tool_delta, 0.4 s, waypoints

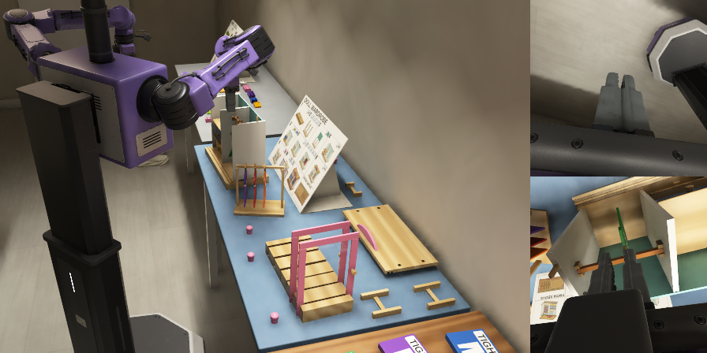R -119 679 1726, 1 100 1, -25 -1 97, 14. L -509 614 1884, 0 100 0, 42 0 -91, 4. Base. Camera 962, 0 49 87, 100 -1 0

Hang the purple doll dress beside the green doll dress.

R500443473501500563506 L500500500500500500503 B500500500
